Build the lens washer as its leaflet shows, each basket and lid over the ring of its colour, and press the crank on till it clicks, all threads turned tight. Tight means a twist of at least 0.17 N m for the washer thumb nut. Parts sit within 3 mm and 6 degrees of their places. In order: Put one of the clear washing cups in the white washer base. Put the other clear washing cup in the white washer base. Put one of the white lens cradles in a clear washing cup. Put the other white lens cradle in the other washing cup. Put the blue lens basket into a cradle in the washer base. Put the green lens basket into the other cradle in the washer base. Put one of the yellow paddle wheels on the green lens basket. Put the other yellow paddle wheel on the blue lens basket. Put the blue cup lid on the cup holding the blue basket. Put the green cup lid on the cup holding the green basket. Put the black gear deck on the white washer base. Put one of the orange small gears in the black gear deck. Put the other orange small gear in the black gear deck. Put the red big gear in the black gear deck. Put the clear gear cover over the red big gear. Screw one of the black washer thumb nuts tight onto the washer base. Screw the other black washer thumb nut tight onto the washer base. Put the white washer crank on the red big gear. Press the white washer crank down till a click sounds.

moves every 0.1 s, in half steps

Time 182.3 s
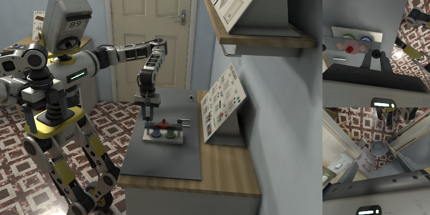C530 R415617429500600500549500587110e346578411 L488668515500600500405500530024e499603586

L499500499501608499500e501502499
L499500499501608499500
L499500499500608500500
L499500499501606501500e500500497
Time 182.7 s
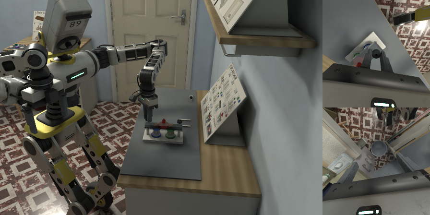C530 R415617429500600500549500587110e346578411 L488668515501600500457500590024e499604586

L499502499501606501500
L499500499501608501500
L497500500501608501500e501502501
L497500500501608501500
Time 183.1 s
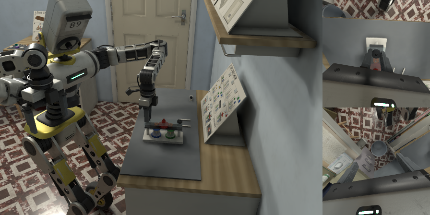C530 R415617429500600500549500587110e346578411 L488668515500600500537500593024e499605586

L497500500501608501500
L499500501501606501500e500500497
L499500501500600500500
L499500501501562499500
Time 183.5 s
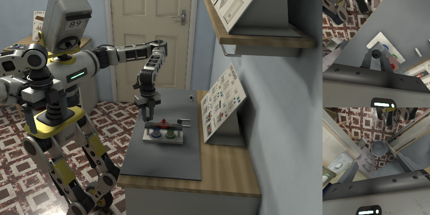C530 R415617429500600500549500587110e346578411 L488668515500600500592500538024e499605586

hold
L500500500500504500500
hold
hold
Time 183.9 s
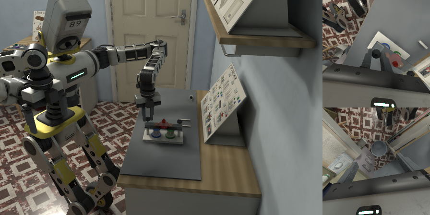C530 R415617429500600500549500587110e346578411 L488668515500600500596500529024e499605586

L499500501501456501510
L499500501501414501508e500496497
L500500500501400499500
L501500499500400497500
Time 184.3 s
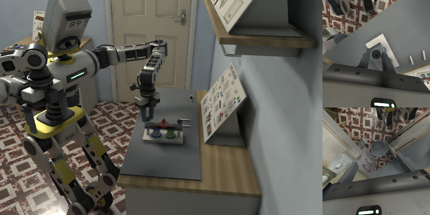C530 R415617429500600500549500587110e346578411 L488668515500600501569499573032e500605585

L500500500499400499500e499494501
L500500500500398500500
L500500500500398500500
L500500500500400500500
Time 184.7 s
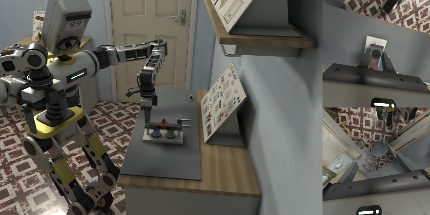C530 R415617429500600500549500587110e346578411 L488668515500600501498499600032e499604585

L500500500499400499500e499492501
L500500500499400499500
L499500499500400500500
L500500500500398500500
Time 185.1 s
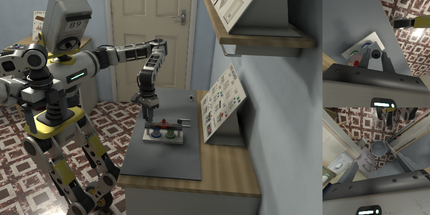C530 R415617429500600500549500587110e346578411 L488668515500600501429500571032e499603585

L500500500500398500500
L500500500500400500500e500494500
L500500500499400499500
L500500500499400499500
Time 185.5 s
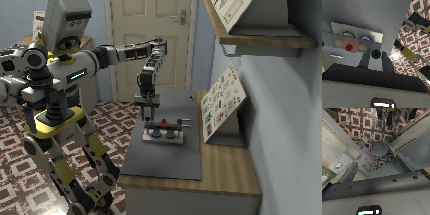C530 R415617429500600500549500587110e346577411 L488668515500600500400500501032e499603585

L500500500500400500500
L500500500500400500500e498492496
L500500500500400500500
L500500500500398500500
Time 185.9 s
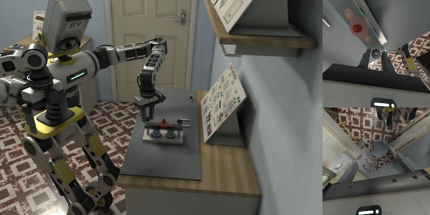C530 R415617429500600500549500587110e346578411 L487668515500600500428500431032e499602585

L500500500500398500500
L500500500500400500500
L500500500501400499500e500490497
L500500500501400499500
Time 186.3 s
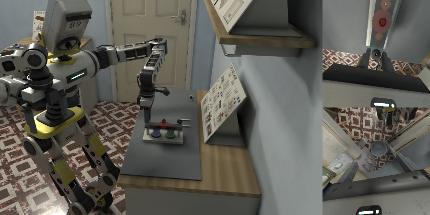C530 R415617429500600500549500587110e346578411 L488668515500600501497501400032e499601585

L500500500499400499500
L500500500499404499500
L500500500500422500500
L500500500500446500500
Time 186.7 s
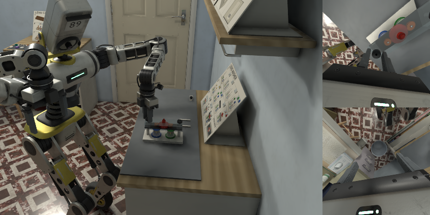C530 R415617429500600500549500587110e346578411 L488668515500600500562500421032e499601585

L500500500500470500500
L500500500500484500500
hold
hold
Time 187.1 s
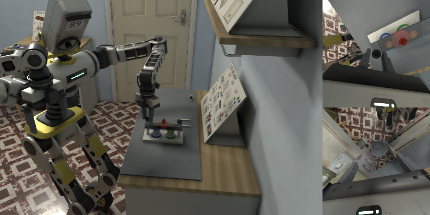C530 R415617429500600500549500587110e346578411 L488668515500600500573500432032e499601585

L500500500500500500468
hold
hold
hold
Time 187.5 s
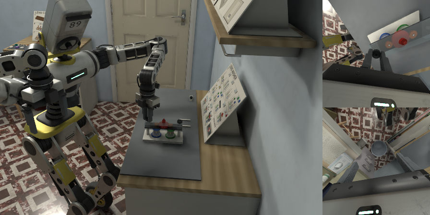C530 R415617429500600500549500587110e346578411 L488668515500600500573500432022e499601585

L500500500500508500500
L500500500501546501500e500494497
L500500500501584501500
L500500500500602500500
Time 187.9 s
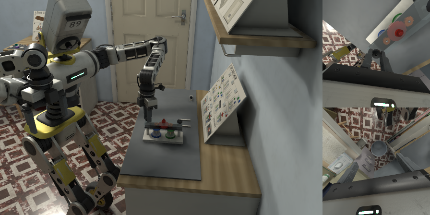C530 R415617429500600500549500587110e346578411 L488668515500600500538500407022e499601585

L500500500501604501500
L500500500501604501500
L500500500500606500500e500500500
L500500500500606500500
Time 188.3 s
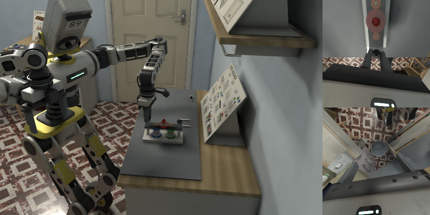C530 R415617429500600500549500587110e346578411 L488668515500600500459500409022e499602585

L500500500501606501500
L499500499501606501500
L499500499500604500500e500500497
L499500499500604500500
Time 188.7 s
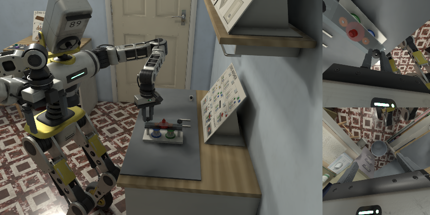C530 R415617429500600500549500587110e346578411 L488668515500600500406500466022e499603585

L499500499501606501500
L499500499501606501500
L499500499500606500500e500498503
L499500499501606501500
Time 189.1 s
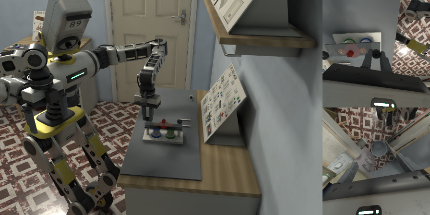C530 R415617429500600500549500587110e346578411 L488668515500600500411500545022e499603586

L499500499501604501500
L499500499501604501500
L499500499501606501500e501502501
L499500499501606501500
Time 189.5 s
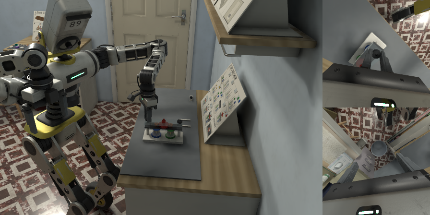C530 R415617429500600500549500587110e346577411 L488668515501600500470500595022e499604586

L497500500501606501500
L497500500501606501500e500500497
L497500500501604501500
L497500500501604501500
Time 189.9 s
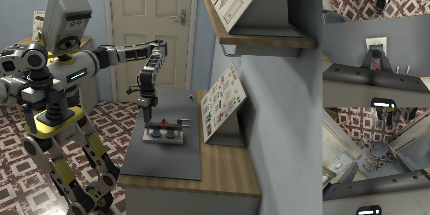C530 R415617429500600500549500587110e346578411 L488668515500600500548500588022e499605586

L497500500501606501500
L497500500501606501500e500496494
L497500500503598500500
L497500500503560500500
